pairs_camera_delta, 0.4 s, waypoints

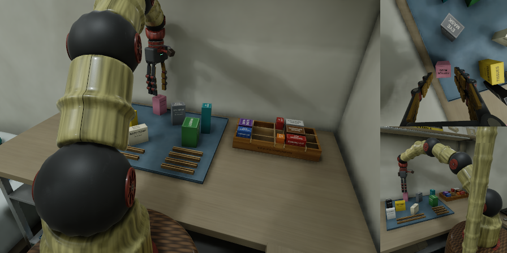R -140 -171 1095, -1 87 49, -58 39 -72, 61. Base. Camera 515, 1 -87 -49

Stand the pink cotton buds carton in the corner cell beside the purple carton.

position x=+1 y=+33 z=+18 rotation rx=+0.0 ry=-0.5 rz=-0.1 | base forward=+0 left=+0 turn_left=+0.0
